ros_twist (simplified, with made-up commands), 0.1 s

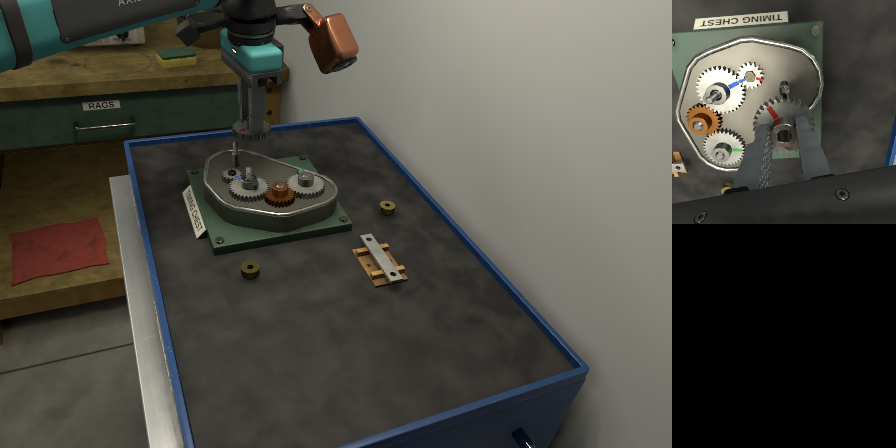R 651 151 1086, 0 0 -100, 10 100 0, 23. Camera 271 -518 1467, 52 61 -60, 80 -60 8

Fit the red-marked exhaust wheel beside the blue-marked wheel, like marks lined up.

twist: {linear: {x: -0.050, y: 0.013, z: -0.019}, angular: {x: -0.02, y: 0.00, z: 1.47}}
gripper: {position: 0.000}
